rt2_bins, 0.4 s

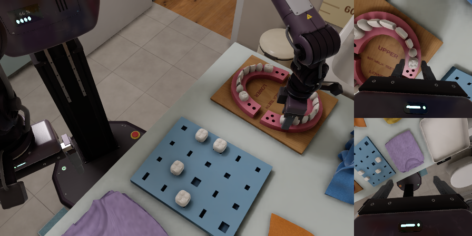R 488 -133 332, 1 1 -100, 1 -100 -1, 110. L 467 487 52, 0 0 -100, 74 -67 0, 45. Base. Camera 788 -42 831, -50 27 -82, 49 87 -1

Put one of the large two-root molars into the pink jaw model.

0 128 128 128 128 128 128 0 121 107 158 128 129 159 151 128 128 128
